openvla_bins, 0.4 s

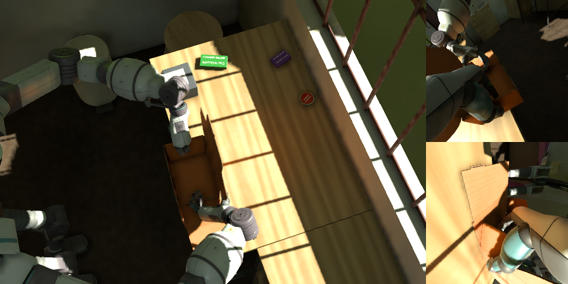R -8 188 1916, -4 -59 81, -93 32 19, 63, tips 21 16 153, 30 100 155, 6 100 154. L -119 12 1970, 2 35 94, -26 -90 34, 7, tips 23 -40 153, 23 -81 154, 9 -54 85. Base. Camera 2644, -3 -39 -92

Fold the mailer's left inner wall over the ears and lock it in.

128 128 128 128 128 128 149 128 128 128 128 128 128 128 128 128 128 131 130 149 122 130 19 128 130 128 127 125 128 128 128 128 128 128 128
